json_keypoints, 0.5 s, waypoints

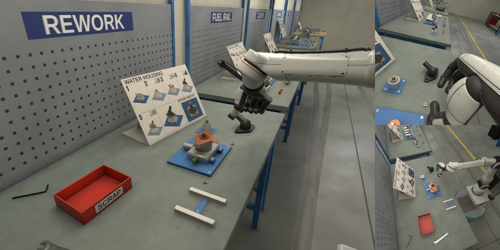R 592 -259 1034, 36 -12 -93, -20 -98 4, 23, tips 23 33 156, 24 93 156, 9 62 105, -14 57 93, -30 55 85. Base. Camera 349 588 1396, 44 -79 -43, -88 -48 0
{"arm": {"points": [548.6, -245.4, 1145.6, 596.1, -238.4, 1033.5, 587.4, -280.3, 1035.4], "thumb": [22.8, 33.1, 156.1], "index": [24.3, 92.7, 156.5], "middle": [9.0, 61.9, 105.5], "ring": [-13.9, 57.3, 93.5], "little": [-30.0, 55.2, 84.8]}, "base": [0.0, 0.0, 0.000]}

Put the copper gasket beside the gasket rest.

{"arm": {"points": [586.1, -198.9, 1142.7, 610.1, -185.4, 1024.4, 606.3, -223.0, 1025.4], "thumb": [24.2, 37.1, 153.5], "index": [24.4, 92.7, 155.1], "middle": [8.0, 61.9, 105.4], "ring": [-14.9, 57.3, 93.2], "little": [-30.0, 56.2, 84.8]}, "base": [0.1, -0.1, 0.000]}
